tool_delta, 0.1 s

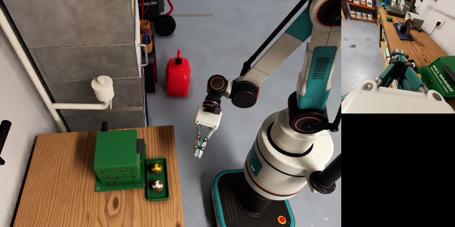R 97 796 457, -29 39 -87, -95 -6 29, 0. Camera 968, 0 78 62, 100 0 0

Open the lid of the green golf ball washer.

R479537500486492509501
